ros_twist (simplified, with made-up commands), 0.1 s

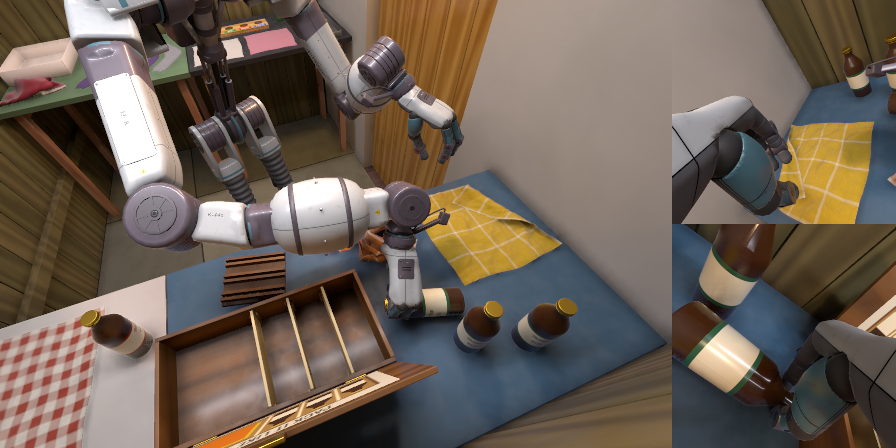R 760 -122 36, -13 -13 -98, 74 -67 0, 9, tips 21 35 153, 24 74 155, 9 54 84. L 614 201 196, 23 6 -97, -93 -29 -24, 26, tips 21 -35 153, 30 -81 155, 6 -81 154. Base. Camera 898 -389 717, -47 40 -79, 70 71 -6

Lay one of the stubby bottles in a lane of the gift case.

right_twist: {linear: {x: 0.030, y: 0.034, z: 0.083}, angular: {x: 0.06, y: -0.10, z: -0.01}}
right_gripper: {position: 0.000}
right_thumb: {thumb_x: 0.000, thumb_y: 0.000, thumb_z: 0.000}
right_index: {index_x: 0.000, index_y: 0.000, index_z: 0.000}
right_middle: {middle_x: 0.000, middle_y: 0.000, middle_z: 0.000}
left_twist: {linear: {x: 0.000, y: 0.000, z: 0.000}, angular: {x: 0.00, y: 0.00, z: 0.00}}
left_gripper: {position: 0.026}
left_thumb: {thumb_x: 0.000, thumb_y: 0.000, thumb_z: 0.000}
left_index: {index_x: 0.000, index_y: 0.000, index_z: 0.000}
left_middle: {middle_x: 0.000, middle_y: 0.000, middle_z: 0.000}
cmd_vel: {linear: {x: 0.000, y: 0.000}, angular: {z: 0.00}}
